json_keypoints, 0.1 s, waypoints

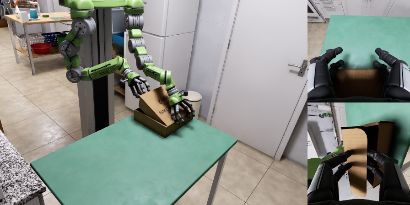R 470 -67 144, 88 0 -48, -48 1 -88, 33, tips 18 -24 147, 18 25 147, -18 26 147, -18 -27 147. L 746 -12 79, 68 0 -73, 0 -100 0, 79, tips 19 48 147, 18 -48 147, -18 -48 146, -18 48 146. Base. Camera 1304 -947 747, -57 67 -48, 73 68 7
{"right": {"points": [364.5, -67.3, 201.0, 482.7, -67.6, 167.4, 457.3, -67.1, 120.4], "thumb": [18.3, -24.1, 146.7], "index": [18.4, 25.3, 146.7], "middle": [-18.4, 25.7, 146.9], "ring": [-18.4, -27.0, 147.2]}, "left": {"points": [664.0, -11.2, 167.1, 745.9, -61.2, 79.6, 745.9, 38.2, 79.2], "thumb": [18.6, 47.8, 146.7], "index": [18.4, -47.6, 146.6], "middle": [-18.4, -47.5, 146.4], "ring": [-18.4, 47.7, 146.5]}, "base": [0.0, 0.0, 0.000]}

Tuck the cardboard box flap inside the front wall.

{"right": {"points": [383.5, -69.5, 214.8, 496.2, -70.5, 166.1, 466.3, -70.3, 124.2], "thumb": [18.3, -24.2, 146.7], "index": [18.4, 24.1, 146.1], "middle": [-18.4, 23.7, 146.9], "ring": [-18.4, -27.0, 148.2]}, "left": {"points": [664.1, -11.0, 166.7, 744.9, -61.3, 78.4, 745.6, 37.8, 78.2], "thumb": [18.6, 47.9, 146.7], "index": [18.4, -48.0, 146.6], "middle": [-18.4, -48.3, 146.1], "ring": [-18.4, 47.6, 146.8]}, "base": [0.7, 0.0, 0.000]}
